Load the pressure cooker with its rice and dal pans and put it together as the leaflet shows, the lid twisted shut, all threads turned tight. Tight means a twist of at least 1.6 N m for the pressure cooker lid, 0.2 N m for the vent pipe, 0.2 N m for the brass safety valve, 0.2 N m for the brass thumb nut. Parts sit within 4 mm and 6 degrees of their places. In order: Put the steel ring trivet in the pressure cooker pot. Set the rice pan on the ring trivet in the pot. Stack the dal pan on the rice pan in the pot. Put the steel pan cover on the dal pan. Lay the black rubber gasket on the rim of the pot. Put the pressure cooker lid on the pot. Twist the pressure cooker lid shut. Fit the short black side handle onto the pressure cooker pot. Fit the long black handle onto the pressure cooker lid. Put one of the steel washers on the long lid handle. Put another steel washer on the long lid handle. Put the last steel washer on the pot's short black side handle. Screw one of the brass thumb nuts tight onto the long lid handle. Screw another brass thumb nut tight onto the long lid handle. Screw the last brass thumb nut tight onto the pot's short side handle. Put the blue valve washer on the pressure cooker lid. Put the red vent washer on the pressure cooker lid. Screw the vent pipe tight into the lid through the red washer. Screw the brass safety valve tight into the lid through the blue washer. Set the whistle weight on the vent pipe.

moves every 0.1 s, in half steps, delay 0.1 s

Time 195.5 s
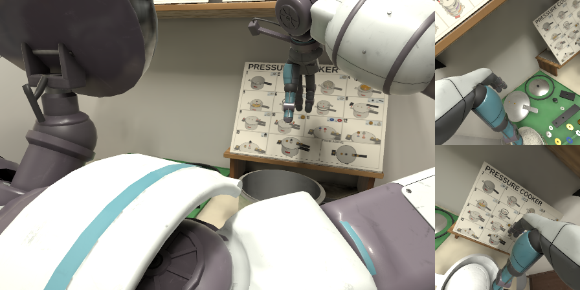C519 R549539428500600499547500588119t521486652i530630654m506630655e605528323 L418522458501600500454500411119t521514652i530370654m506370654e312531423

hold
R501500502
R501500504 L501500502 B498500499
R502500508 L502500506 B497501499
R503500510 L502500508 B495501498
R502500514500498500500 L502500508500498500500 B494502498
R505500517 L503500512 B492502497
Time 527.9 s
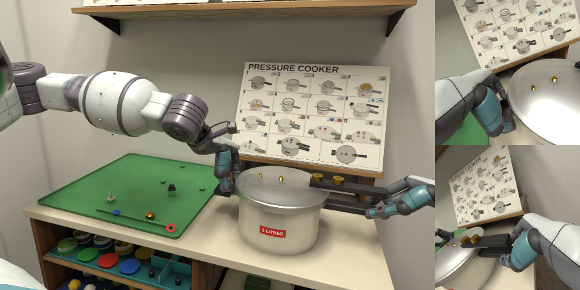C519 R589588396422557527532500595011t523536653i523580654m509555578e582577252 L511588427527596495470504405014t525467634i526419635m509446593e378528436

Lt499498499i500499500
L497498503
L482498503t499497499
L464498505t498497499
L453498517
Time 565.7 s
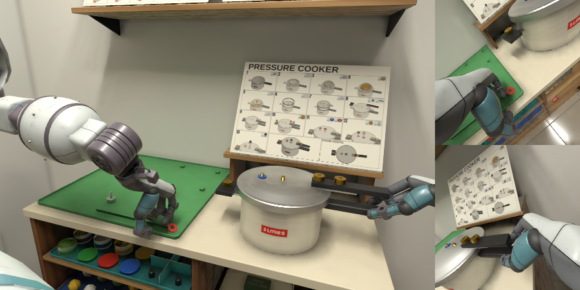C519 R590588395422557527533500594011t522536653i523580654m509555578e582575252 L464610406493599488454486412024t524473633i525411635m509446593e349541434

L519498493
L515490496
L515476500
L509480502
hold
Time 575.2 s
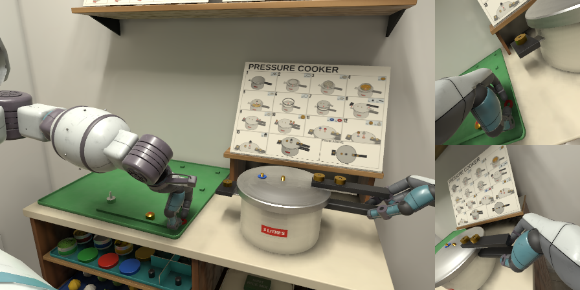C519 R590588395423557527533500594011t523536653i523580654m509555578e582575252 L476613421500600500476500403007t524463633i527425635m508447589e363546437

L500502500m500500496
Lm500500496
Lm500500496
Lm500499497
hold
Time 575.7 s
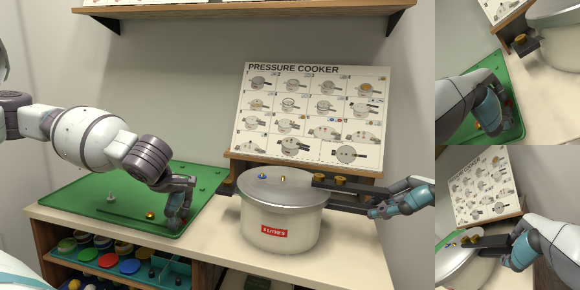C519 R590588395423557527533500594011t523536653i523580654m509555578e582575252 L476613421500600500476500403007t524463633i527425635m509446582e363546437

hold
L500486500
L500470500
L500448500500502500500
L502432499500504500500e493466498
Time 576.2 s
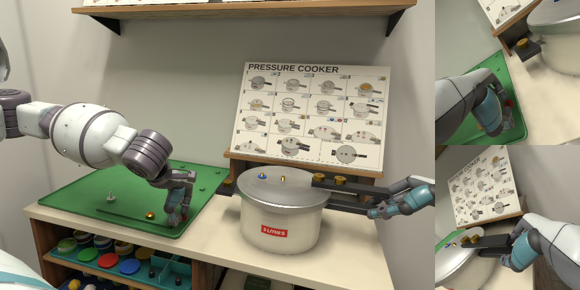C519 R590588395422557527533500594011t523536653i523580654m509555578e582575252 L475608421500600500475500403007t524463633i527425635m509445581e362544437

L508420500500508500500e497458497
Re500498500 L521416501500512500500e503454497
L539418500500520500500e515456496
L560418500500528500500e529456499
L572426499498532501500
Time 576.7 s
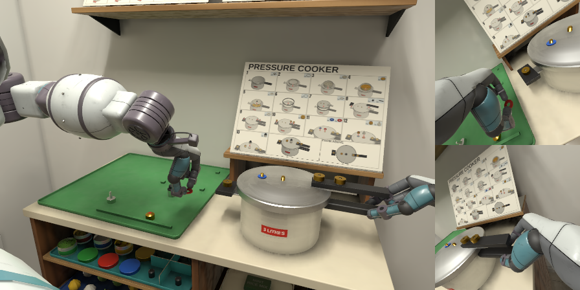C519 R590588395423557527533500594011t522536653i523580654m509555578e582575252 L483587421500600501461500408007t524463633i527425635m509445581e364532436

L579426500498534501500
L583432501500534500500
L585444500499532498500e553474496
L587460500499526498500
L587478500501522498500
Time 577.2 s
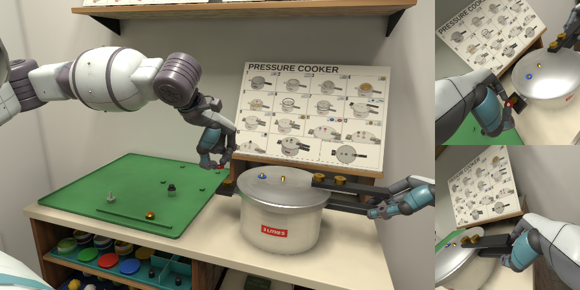C519 R590588395423557527533500594011t522536653i523580654m509555578e582575252 L504571421499600500437499422007t524463633i527425635m509445581e378526436

L584496498501516498500
L579506500499512498500
L577510500499508498500e564502493
L577512500499508498500
L576512498501508498500
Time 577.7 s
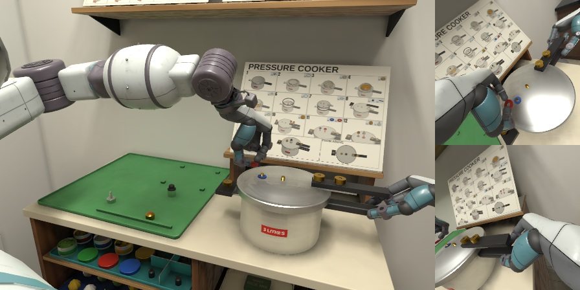C519 R590588395423557527533500594011t522536653i523580654m509555578e582574252 L526570421499600500429499430007t524463633i527425635m509445581e396526434

L574518499501508498500
L568514500501508498500
L558510499499506498500e549506489
L535506499e529502492
L513504501e510500497
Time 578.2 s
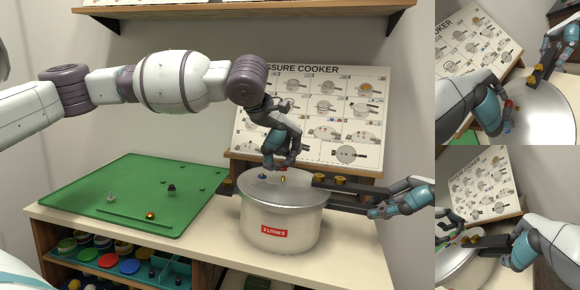C519 R590588395422557527533500594011t523536653i523580654m509555578e582575252 L541573421499600499425499434007t524463633i527425635m509445581e408528432

L501500502501500498500
hold
hold
hold
L494506479
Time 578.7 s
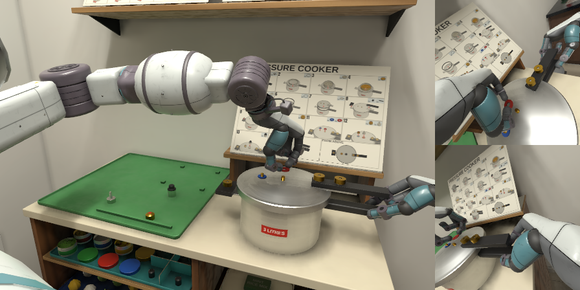C519 R590588395423557527533500594011t523536653i523580654m509555578e582575252 L541574421500600500425500434007t524463633i527425635m509445581e409528432

L490512463
L492510469
hold
hold
hold
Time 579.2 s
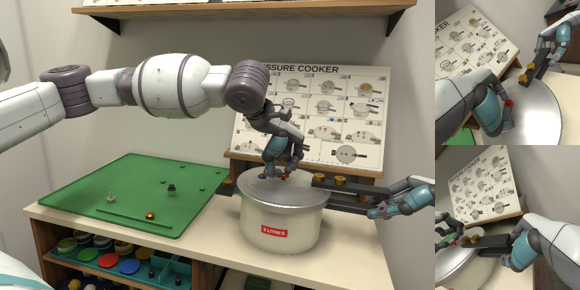C519 R590588395423557527533500594011t523536653i523580654m509555578e582575252 L540575416500600500425500434007t524463633i527425635m509445581e409529432

L500502500
L500506500
L500510500
L500512500
L500512500
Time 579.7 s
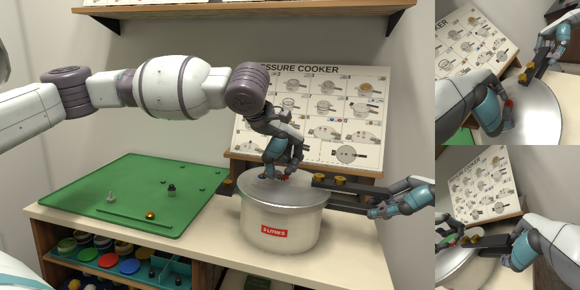C519 R590588395423557527533500594011t523536653i523580654m509555578e582575252 L540577416500600500425500434007t524463633i527425635m509445581e409530432

L500512500
L500510500
hold
L500500500
hold
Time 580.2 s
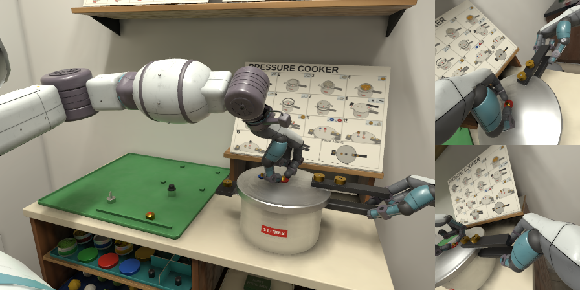C519 R590588395423557527533500594011t523536653i523580654m509555578e582575252 L540578416500600500425500434008t524463633i527425634m509445581e409531432

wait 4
Lt500498500i500502500
Lt500499500i500501500
Lt500501500i500499500
hold
Lt500502500i500498500
Lt500502500i500498500
Lt500505500i499495500
Lt500505500i498490500m500501505
Lt500503500i498490500m500500507
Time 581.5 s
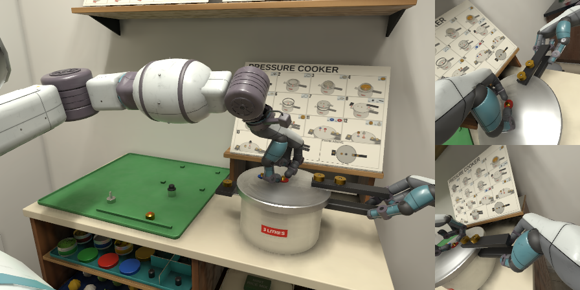C519 R590588395423557527533500594011t523536653i523580654m509555578e582575252 L540578416500600500425500434012t524466633i526422634m509445581e409531432

Li499492501m500500508
Li499495501m500500506
Lm500500504
L494492502
L479470506i500499501
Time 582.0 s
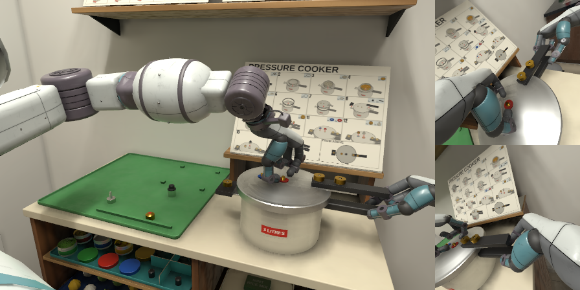C519 R590588395423557527533500594011t523536653i523580654m509555578e582575252 L540578416500600500425500434020t524469633i525411635m509446592e409531432

L453454510i500502500m500500501
L418462518i501504500e421484515
L395478524e393490518
L386486529i500502500e384498516
L385492527e385508512
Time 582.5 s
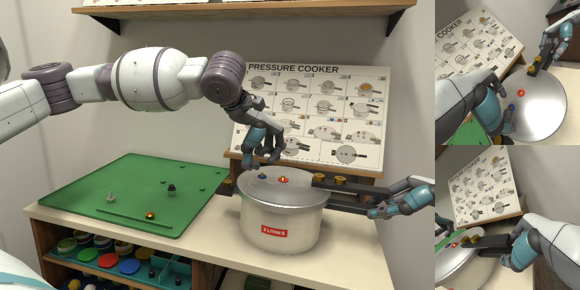C519 R590588395423557527533500594011t523536653i523580654m509555578e582575252 L522570420501600501425501434019t524469633i526414635m508446593e388528436

L386496529e384510506
L385510527e380514501
L387522526e381522497
L389532526e381528490
L391538527e384528484
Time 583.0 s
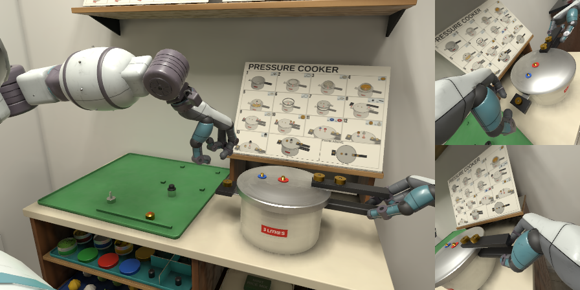C519 R590588395423557527533500594011t523536653i523580654m509555578e582575252 L492572426501600501425501434018t524469633i525415635m508446593e357533435

L391540525e384532477
L393542525e385532471
L393540525498502501500e384532463
L393540525e382528455
L391542525e387526448
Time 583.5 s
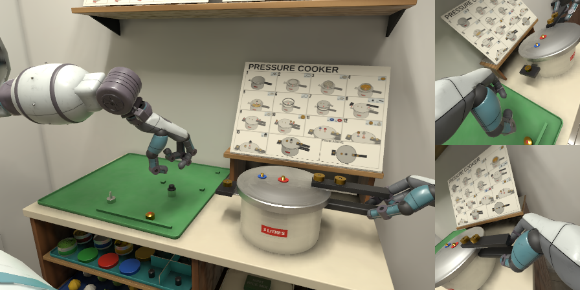C519 R590588395423557527533500594011t523536653i523580654m509555578e582575252 L464582433501600500424501435018t524469633i525415635m508446593e326541427

L393542525e387524441
L393540525
L395540524
L399542523
L406540521
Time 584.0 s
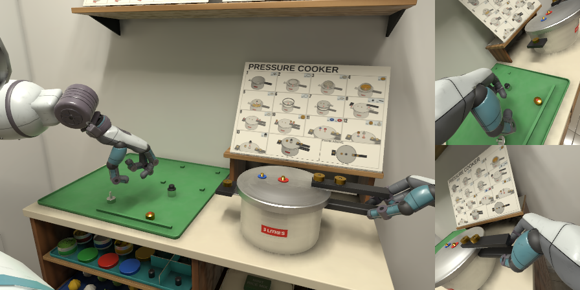C519 R590588395423557527533500594011t523536653i523580654m509555578e582575252 L436593439501600500424501435018t524469633i525415635m508446593e299547409

L416540518
L430536517
L449528512
L475514507
hold
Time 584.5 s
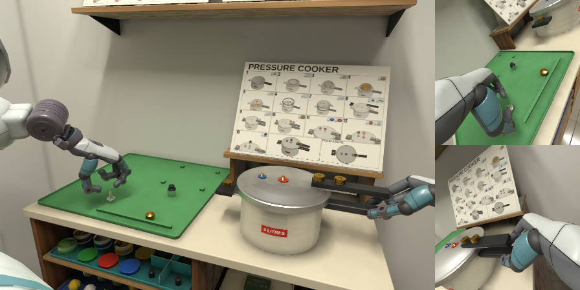C519 R590588395423557527533500594011t523536653i523580654m509555578e582575252 L418602443500600500424500435018t524469633i525415635m508446593e287550398

hold
L500500500
hold
hold
L509506510
L517516518
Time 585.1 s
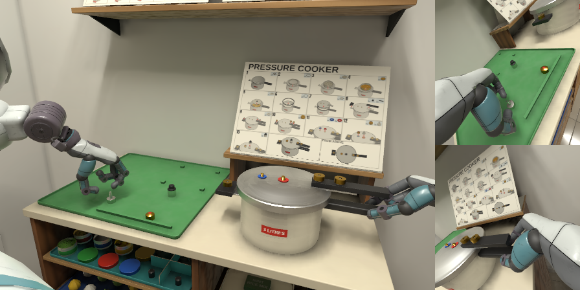C519 R590588395423557527533500594011t523536653i523580654m509555578e582575252 L417602443500600500424500435018t524469633i525415635m508446593e286550397

L515526517
L506534507
L500536500
L500532500500500500500
L500520500
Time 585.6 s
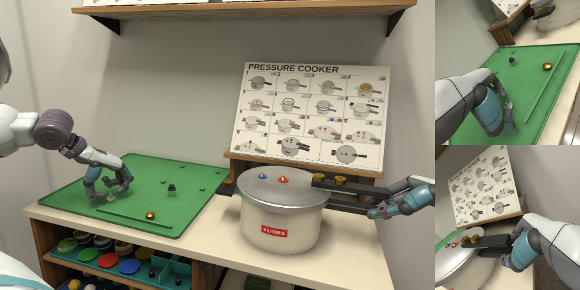C519 R590588395423557527533500594011t523536653i523580654m509555578e582575252 L420609446500600500424500435018t524469633i525415635m508446593e289551400

hold
hold
hold
L500502500
L500506500
L500510500
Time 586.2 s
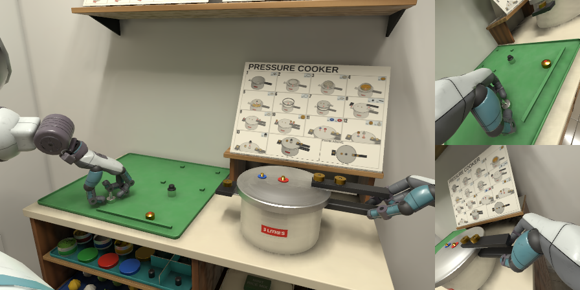C519 R590588395423557527533500594011t523536653i523580654m509555578e582575252 L420612446500600500424500435018t524469633i525415635m508446593e289551400

L500512500
L500510500
L500500500
hold
hold
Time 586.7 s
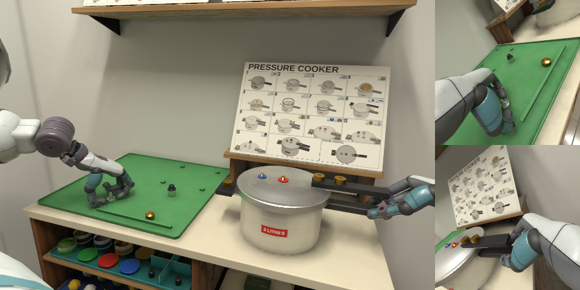C519 R590588395423557527533500594011t523536653i523580654m509555578e582575252 L420613446500600500424500435018t524469633i525415635m508446593e289551400

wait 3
Li500501500
L499500498t500496500i501505500
hold
Lt500496500i501505500
Li500505500
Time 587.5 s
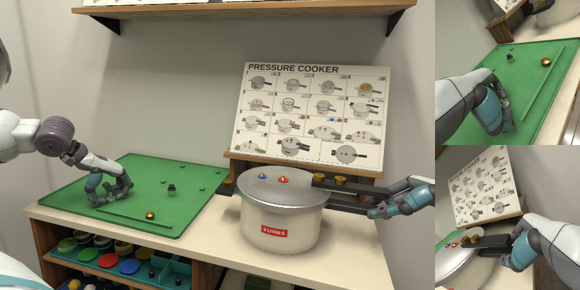C519 R590588395423557527533500594011t523536653i523580654m509555578e582575252 L420613446500600500424500435012t524465633i526420635m509446593e289551400

Lt500498500i500505500
Lt500501500i500501500
Lt501495498i501505497m500500497
Lt501490496i502510495m500501496
Lt501488495i502511494m500500496
L500496500t501487495i502513495m500500496
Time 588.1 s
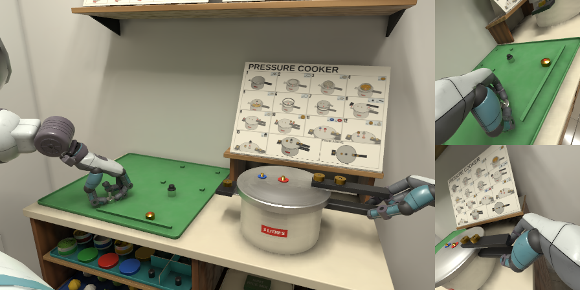C519 R590588395423557527533500594011t523536653i523580654m509555578e582575252 L420613446500600500424500435008t524464632i527423634m509446590e289551400

L500476500m500500496
L502452499m500500496
Rt503529490i505470488 L518432497m500500496
L538426494
L567436488m500500496
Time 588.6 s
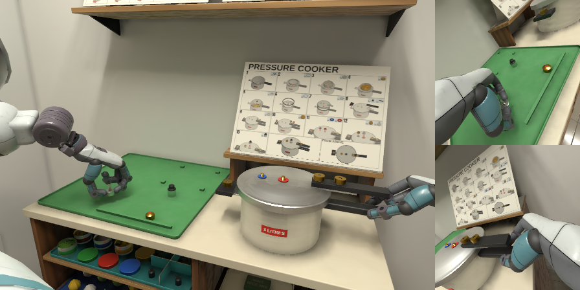C519 R590588395423557527533500594011t523536653i523580654m509555578e582575252 L422603445500600500424500435008t524463633i526424635m509446583e291550403

L588450483
L602458479e588484574
L604460478m500498498e598478571
L604458478
L603462476
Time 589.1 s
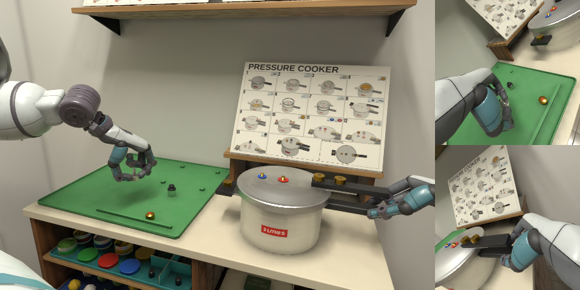C519 R590588395423557527533500594011t523536653i523580654m509555578e582575252 L446590441500600500424499435009t524463633i526423635m509445579e314546420

L603460476
L604460478502500499500e612474549
L606460478e613470542
L605462476e615470535
L604460478e609474529
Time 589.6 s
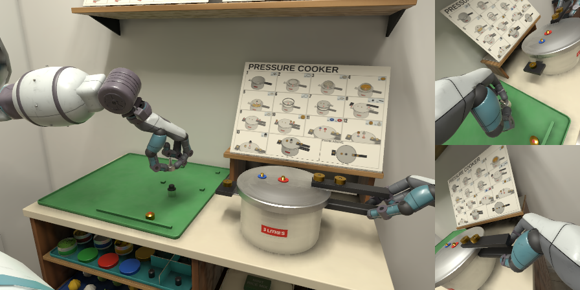C519 R590588395422557527533500594011t523536653i523580654m509555578e582575252 L474580435500600500424499435009t524463633i526423635m509444579e343540433

L602462479e610474522
L602462479e610472516
L601470477e611480512
L598474480e601482506
L592488480e596486501
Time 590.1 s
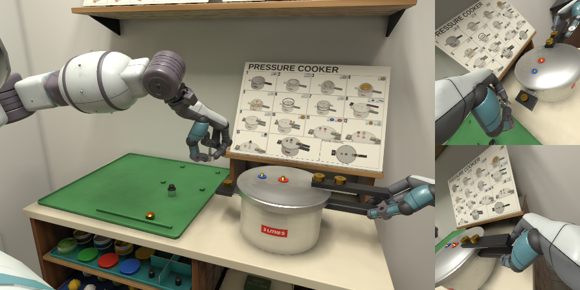C519 R590588395423557527533500594011t523536653i523580654m509555578e582575252 L498571430500600500424499435009t524463633i526423635m509444579e366535437

L588494483e586486498
L582506482
L578508483
L576510484
L576510484e575498488
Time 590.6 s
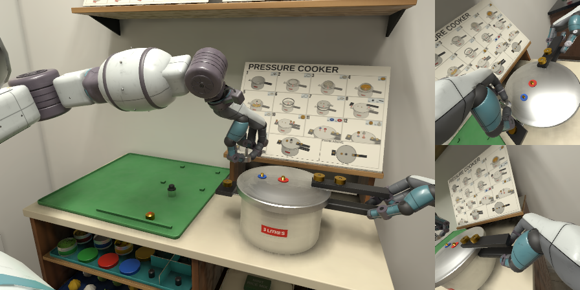C519 R590588395422557527533500594011t523536653i523580654m509555578e582575252 L522570425499600499424499435009t524463633i526423635m509444579e394533436

L574512484e575498486
Re500500500 L571510485e566500484
L560510486e556500485
Re498492499 L537500492e534496489
L512508497
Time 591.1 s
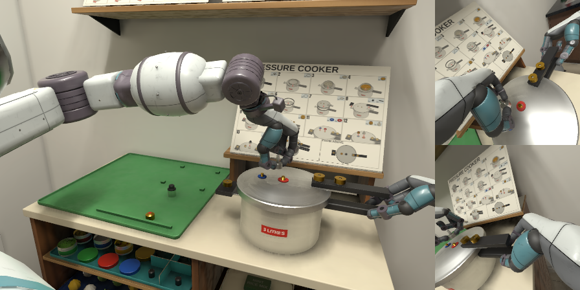C519 R590588396422557527533500594011t523536653i523580654m509555578e582574252 L541572421499600499424499435009t524463633i526423635m509444579e409532432

hold
hold
hold
hold
L498504484
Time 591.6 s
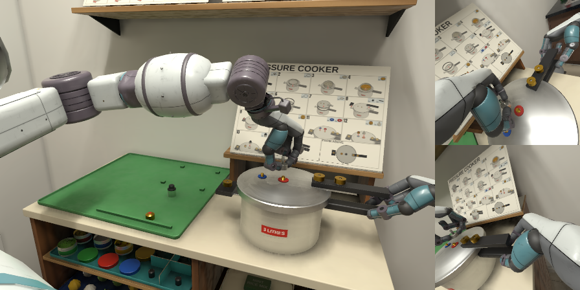C519 R590588395423557527533500594011t523536653i523580654m509555578e582575252 L541573421500600500424500435009t524463633i526423635m509444579e409533432

L496506468
L496510464
L499510471
L500508485
hold
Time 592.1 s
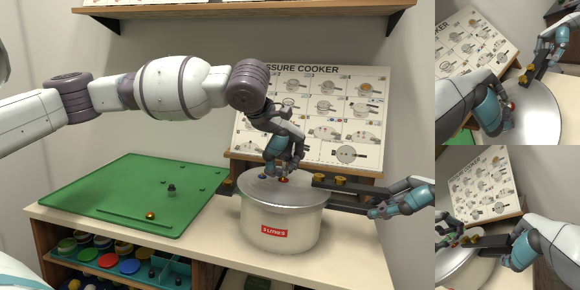C519 R590588395423557527533500594011t523536653i523580654m509555578e582575252 L540575414500600500424500435009t524463633i526423635m509444579e411534432

hold
L498500501
L500504500
L500508500
L500500500
hold
